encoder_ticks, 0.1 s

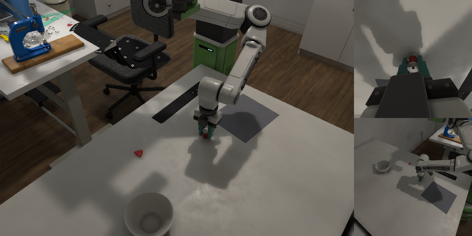R joints -131 80 117 115 -69 -70 3, 421 322 824, 0 0 -100, 14 -99 0, 27. Torso joints 451. Camera 1110 760 1690, -55 -47 -70, -65 76 0
553,2961,3381,3352,1267,1252,2078,27,451

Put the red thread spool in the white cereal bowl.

555,2970,3370,3360,1256,1244,2074,0,451
